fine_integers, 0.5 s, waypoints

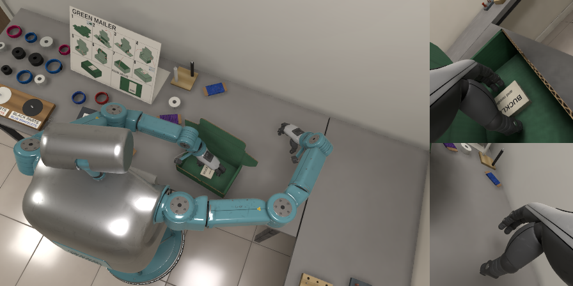R 518 -513 135, 0 0 -100, 71 71 0, 72, tips 15 3 125, 21 90 126, 4 91 125. L 335 -255 21, 0 0 -100, 9 100 0, 72, tips 15 -3 125, 21 -90 126, 4 -90 125. Base. Camera -71 -348 1381, 36 8 -93, 34 -94 5
51761,-51275,13520,-12049,-28996,-15,7227,1518,288,12465,2129,8977,12571,424,9052,12543,33513,-25499,2136,1490,31373,-8,7210,1544,-292,12456,2134,-9035,12556,377,-8971,12546,0,0,0

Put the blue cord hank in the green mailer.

51597,-50897,13620,-12049,-28996,-14,7233,1525,296,12468,2124,8996,12570,427,9070,12545,33721,-24204,11673,805,31374,-29,7218,1551,-292,12457,2127,-8989,12554,383,-8957,12547,2,3,1
